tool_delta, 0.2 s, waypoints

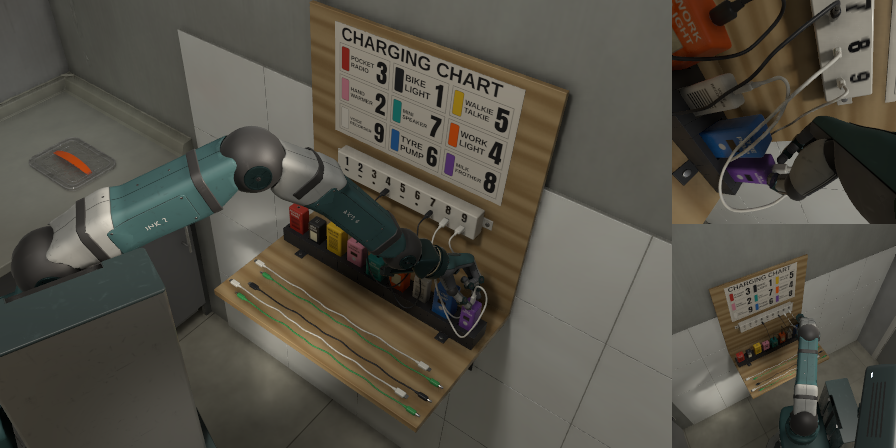R 272 1021 899, 45 84 -30, 65 -8 76, 8, tips 16 30 124, 15 63 125, 7 44 68. Base. Camera 1989, 0 67 74, 100 0 0

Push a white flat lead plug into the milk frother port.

R496501493500500500501t499499500i500499500m499500505 B500500500
